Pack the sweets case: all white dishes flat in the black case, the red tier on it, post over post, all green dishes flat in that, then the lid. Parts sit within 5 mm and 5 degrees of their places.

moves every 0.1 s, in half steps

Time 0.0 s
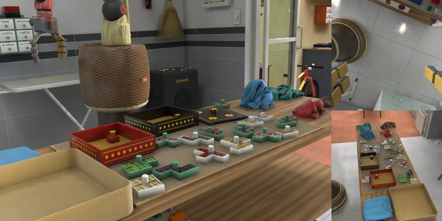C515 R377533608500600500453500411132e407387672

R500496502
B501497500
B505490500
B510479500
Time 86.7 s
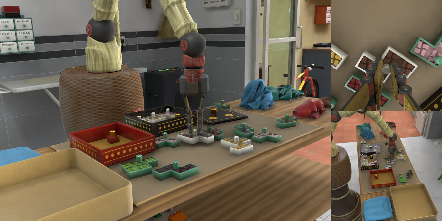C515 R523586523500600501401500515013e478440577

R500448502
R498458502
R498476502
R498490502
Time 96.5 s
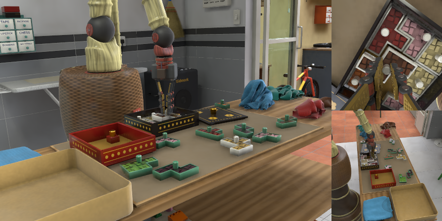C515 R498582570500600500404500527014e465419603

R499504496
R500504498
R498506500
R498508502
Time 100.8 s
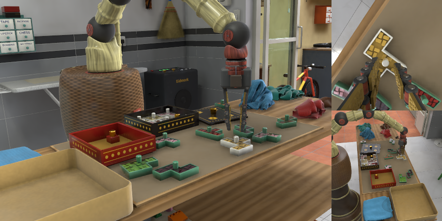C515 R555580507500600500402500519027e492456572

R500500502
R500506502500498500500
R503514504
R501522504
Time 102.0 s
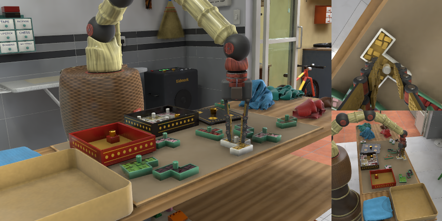C515 R555590507500600500402500518027e494462570

hold
R498496502
hold
hold
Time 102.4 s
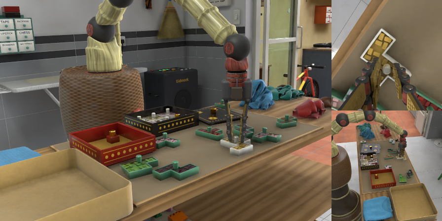C515 R555590507500600500402500518019e494462570

hold
hold
hold
R498490502
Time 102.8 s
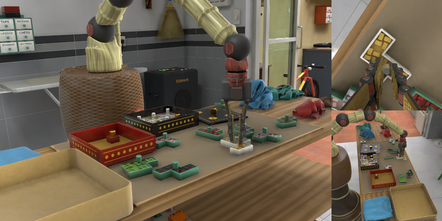C515 R555590507500600500402500518013e494462570

R498482502
R498466502
R500454502
R500446502
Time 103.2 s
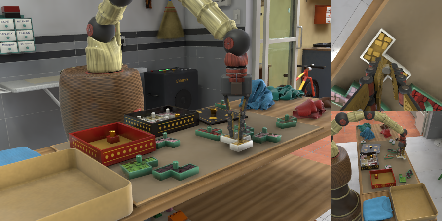C515 R555585507500600500402500518013e493458571

R498452502
R498466502
R500482502
hold
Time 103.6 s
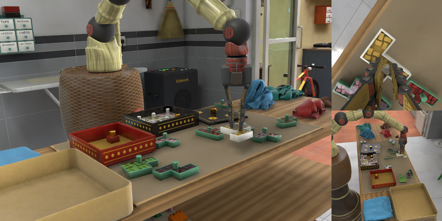C515 R555578507500600500402500518013e492455572

hold
hold
hold
hold
R497494505
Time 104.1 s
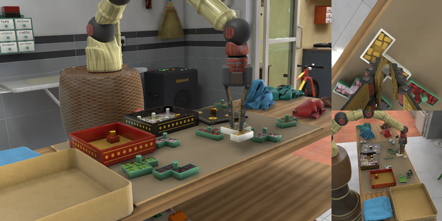C515 R555578507500600500402500518013e492455572

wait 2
R498494502
hold
R497492505500498500500
R491482516500494500500
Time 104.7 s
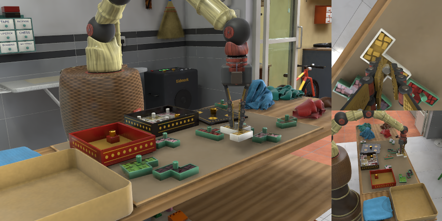C515 R555578507500600500402500517013e492454572

R481468530500486500500
R464456556500470498500
R446456582500456500500
R432468603500444500500
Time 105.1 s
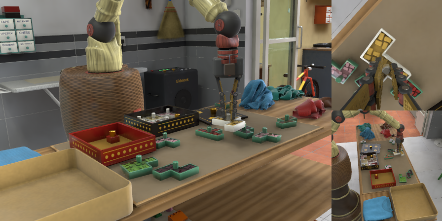C515 R548572517501600500400501498013e487442579

R424484614500434502500
R421496621500430502500
R421498621500430502500
R420496623502430502500
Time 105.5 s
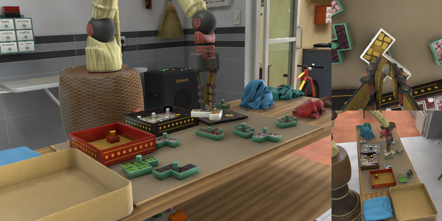C515 R533570541501600499412500452013e478427593

R419496621502430502500
R419496621502430502500
R421496621502432502500
R423496617502434502500
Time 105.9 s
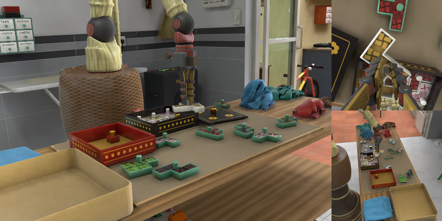C515 R516570566501600499445500416013e468417606

R428496605502440502500
R442504582502452502500
R460516558502466502500
R479536530502480502500
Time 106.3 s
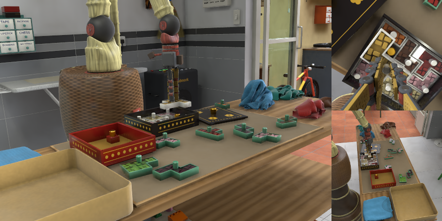C515 R504572584501600500478500402013e462413615

R492548512
R496542503
R496528501
R496510501
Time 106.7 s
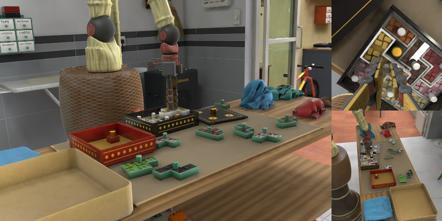C515 R504581585500600500481500402013e467418611

hold
hold
hold
hold
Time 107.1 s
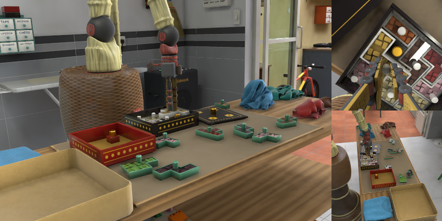C515 R503581585500600500481500402013e467418611

hold
R498498498
R497500496
hold
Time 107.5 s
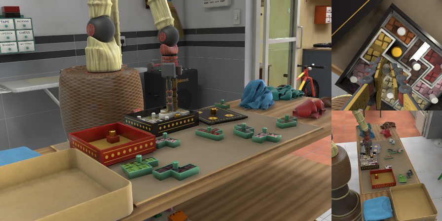C515 R503582585500600500481500402013e467418611

hold
hold
R500496502
R500498502500498500500
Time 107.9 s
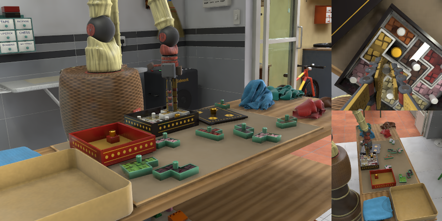C515 R504582585500600500481500402013e468419611

R500502502
R498504500
R498508500
R498510500
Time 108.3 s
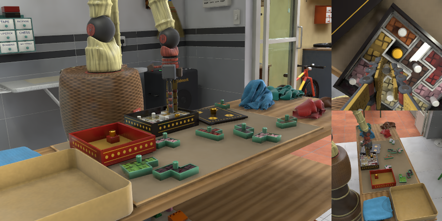C515 R504584585500600500482500402013e469420610

R498512500
R498510500
R496510503
R496508503
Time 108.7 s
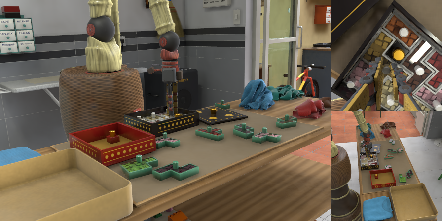C515 R504587585500600500482500402013e471422609

R496506503
R498504500
hold
hold
hold
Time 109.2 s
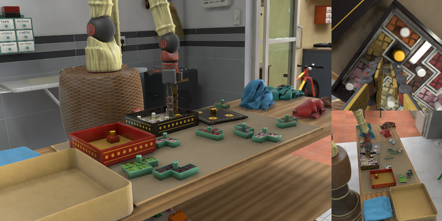C515 R504588585500600500482500402013e471423608

R498498500500500500510
R498498500500500500506
hold
hold
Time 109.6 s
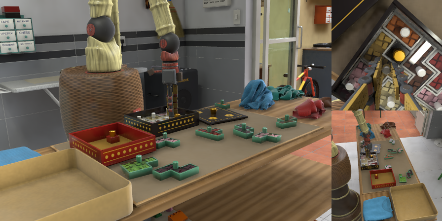C515 R504588585500600500482500402019e472423608

hold
hold
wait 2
R498486500
R496470501500500500516
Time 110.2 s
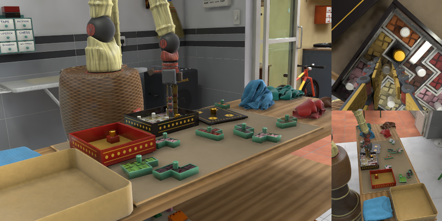C515 R504587585500600500482500402019e471422608

R496454499
R493448493
R479462477500498500500
R462482458500494500500
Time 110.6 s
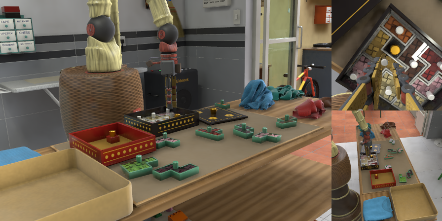C515 R502579584500600500482500402021e465416611

R438494432500492500500
R422496413500490500500
R408498402500488500500
R403498396498486500500
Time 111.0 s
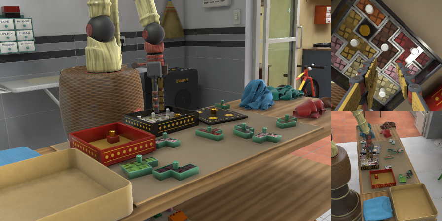C515 R488578567501600501489501401035e457416603

R402498394498486500500
R402498394498486502500
R402498394498488502500
R405498398496488503500
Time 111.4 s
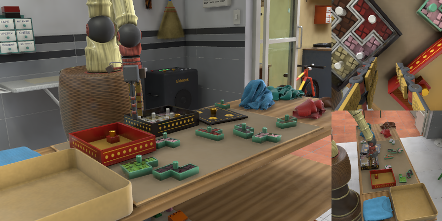C515 R468578546501600501499501400035e447419592

R413498409496488503500
R426498422496490503500
R447498447498492502500
R467498468
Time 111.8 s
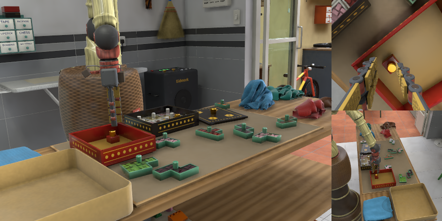C515 R453579529501600501506501400035e439422583

R485496487
hold
R498496500
hold
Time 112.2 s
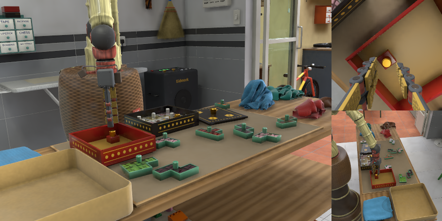C515 R451578527501600501507500400035e438422582

R498500500
R500506502498498500500
R502516502
R503524504
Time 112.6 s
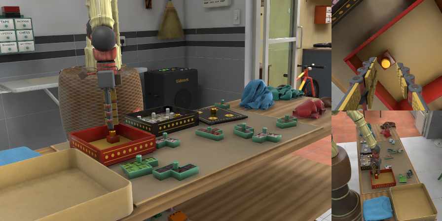C515 R451580527500600500508500400035e439423581

R500530502
R500528502500500500500
R499524504
R499514504
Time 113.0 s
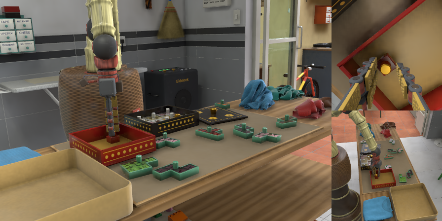C515 R452587527500600500508500400035e440427577

R498504502
hold
R498498502
R500498502500500500465
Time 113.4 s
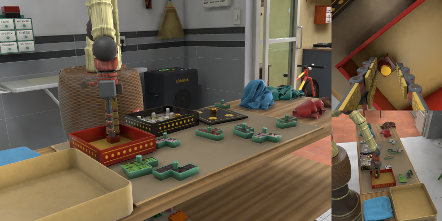C515 R452588527500600500508500400035e440428577

hold
hold
R498496502
hold
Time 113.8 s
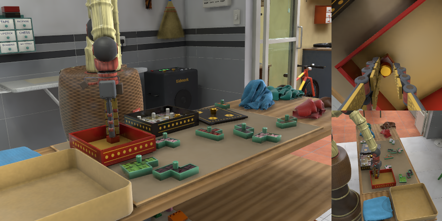C515 R452588527500600500508500400021e440428577

hold
hold
hold
R498494500
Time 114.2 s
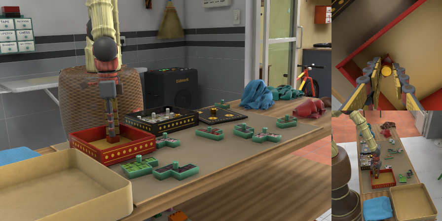C515 R452588527500600500508500400020e440428577

R498490500
R500480502
R500468502
R500458502
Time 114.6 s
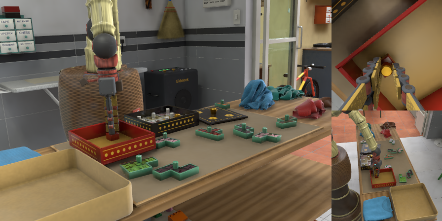C515 R452584527500600501508501400020e440426578

R498450502
R499452504
R498456502
R500470502
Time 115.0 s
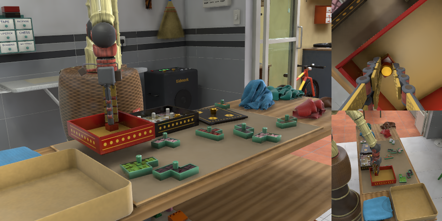C515 R452576527500600501508501400020e438421583

R500484500
hold
hold
R498494502
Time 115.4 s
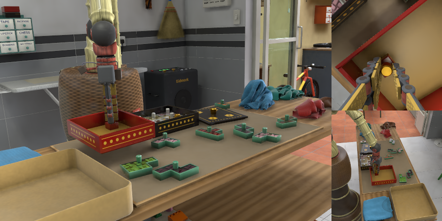C515 R452575527500600501508501400020e438421584

hold
hold
R499494504
R499494506
R499494504496500499500
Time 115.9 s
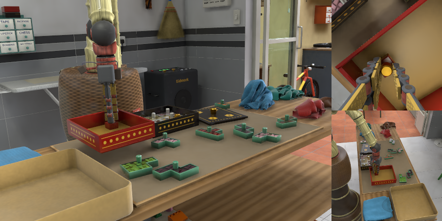C515 R452575527500600501508501400020e438420584

hold
R498494502498500500500
R501492504
R505482507498504500500
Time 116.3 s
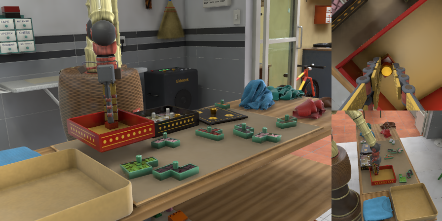C515 R452575527500600500508500400020e438420585

R511474516498512498500
R526474528498522498500
R540480539500532498500
R555488553500542500500
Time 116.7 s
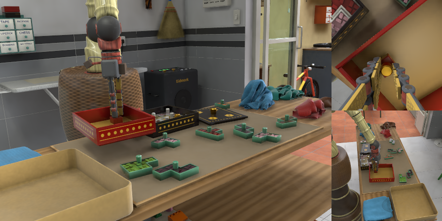C515 R457572532500600500493500400020e440417590

R566492559498550500500
R572496566500554500500
R574494565500556498500
R572494568500556498500
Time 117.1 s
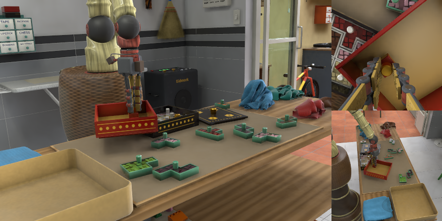C515 R471571545500600499456499410020e447415597

R572494568500556498500
R572494568500558500500
R572494566500558500500
R572496566500556500500
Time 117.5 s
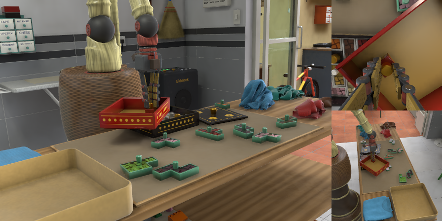C515 R486571558499600499424499435020e454414603

R572496568500556498500
R572496568500556498500
R569494564500554498500
R560494556500548500500
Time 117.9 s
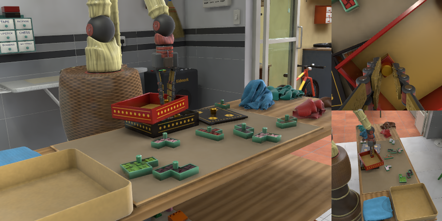C515 R501571571499600499405499470020e460414610

R549494546500540500500
R532496530500528500500
R520496519500516500500
hold
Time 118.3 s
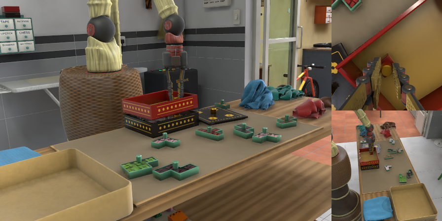C515 R509571579499600498400499491020e464414613

R500496502502502500500
hold
hold
hold
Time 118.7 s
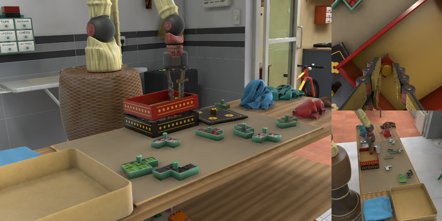C515 R509571579500600499400500492020e464414613

hold
R498496498
R497496496500500502500
hold
hold
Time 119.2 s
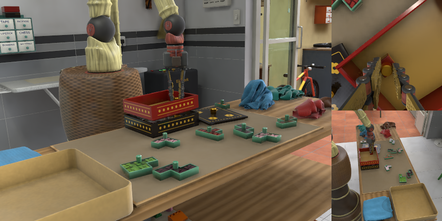C515 R509571578499600500400499492020e464414612

hold
R498498502499500504500
R498500502497500507500
R500504500
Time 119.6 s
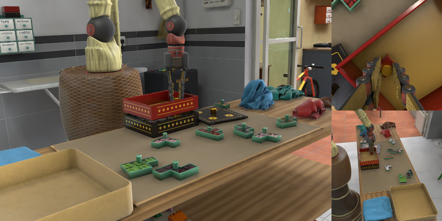C515 R509572579497600498400497492020e466415612

R500504500
R498506500
R496504501
R496504501
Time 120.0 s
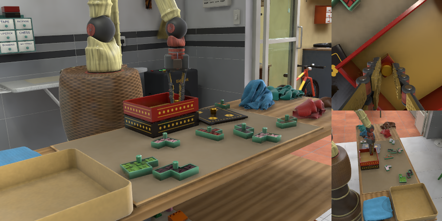C515 R509574578497600498400497492020e467416612

R498504500
R498504500
R498502500
hold
hold
